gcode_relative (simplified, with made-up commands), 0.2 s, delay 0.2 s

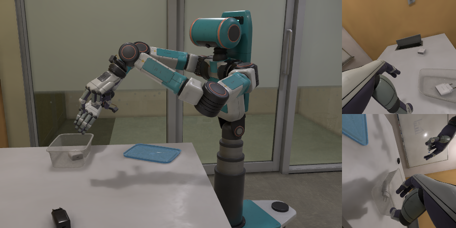R 741 7 89, 61 8 -79, 16 96 22, 38, tips 15 21 122, 21 74 123, 4 74 123, -13 74 119, -28 77 107. L 723 241 241, 11 -23 -97, -94 -34 -3, 79, tips 15 0 122, 24 -95 122, 6 -95 123, -8 -31 78, -18 -32 70. Camera 905 1392 516, -37 -90 -25, -93 38 0

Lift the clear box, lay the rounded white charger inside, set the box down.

T1 G91 G1 X-22.3 Y-3.1 Z24.7 A0.0 B0.0 C0.0 S58.6
T1 M100 (thumb) 0.0 -5.2 0.0
T1 M100 (index) 0.0 5.7 0.0
T1 M100 (middle) 0.0 4.6 0.1
T1 M100 (ring) 0.0 5.5 0.0
T1 M100 (little) 0.0 4.7 -1.3
T2 G91 G1 X0.0 Y0.0 Z0.0 A0.0 B0.0 C0.0 S79.6
